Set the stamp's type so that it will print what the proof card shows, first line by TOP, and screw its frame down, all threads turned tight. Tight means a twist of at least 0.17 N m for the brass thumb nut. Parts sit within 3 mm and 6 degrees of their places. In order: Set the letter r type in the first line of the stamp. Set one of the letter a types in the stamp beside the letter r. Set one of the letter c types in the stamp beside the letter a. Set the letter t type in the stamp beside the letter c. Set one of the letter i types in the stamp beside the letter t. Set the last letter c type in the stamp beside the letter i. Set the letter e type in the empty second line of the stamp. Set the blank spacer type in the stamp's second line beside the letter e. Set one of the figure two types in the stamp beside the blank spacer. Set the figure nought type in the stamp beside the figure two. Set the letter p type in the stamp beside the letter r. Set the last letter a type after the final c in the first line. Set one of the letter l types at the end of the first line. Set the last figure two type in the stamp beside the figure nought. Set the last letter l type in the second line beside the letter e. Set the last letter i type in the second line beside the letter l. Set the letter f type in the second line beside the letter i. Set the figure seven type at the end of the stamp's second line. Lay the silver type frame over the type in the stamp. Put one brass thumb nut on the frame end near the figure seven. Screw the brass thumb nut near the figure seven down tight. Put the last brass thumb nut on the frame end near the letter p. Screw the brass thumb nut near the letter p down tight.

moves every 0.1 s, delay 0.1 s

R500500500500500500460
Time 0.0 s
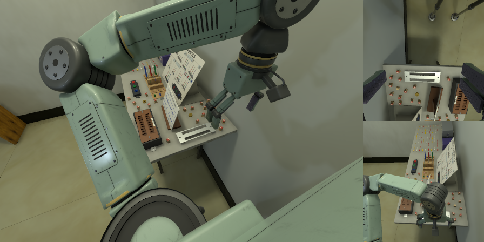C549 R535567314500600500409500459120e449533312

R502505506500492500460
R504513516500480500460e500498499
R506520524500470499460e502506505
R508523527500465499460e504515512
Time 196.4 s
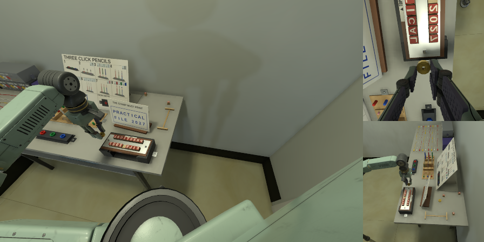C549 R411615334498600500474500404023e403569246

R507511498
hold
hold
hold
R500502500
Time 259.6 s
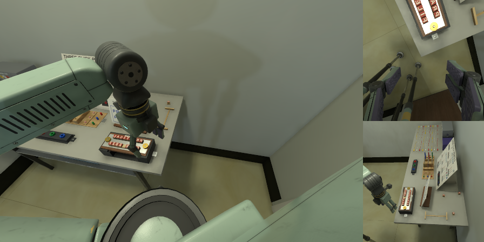C549 R474589306500600500557500582080e410541243

done
